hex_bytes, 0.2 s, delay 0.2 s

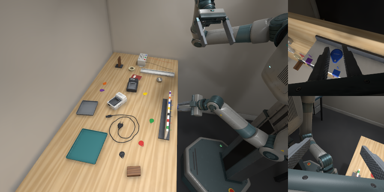R 347 259 621, 18 51 -84, -98 3 -19, 128. L 281 735 643, -51 71 49, -12 50 -86, 31. Base. Camera 802, 3 70 71, 100 -4 0

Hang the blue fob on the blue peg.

8008058018008008000007998038377D67F27FBCA6800800800
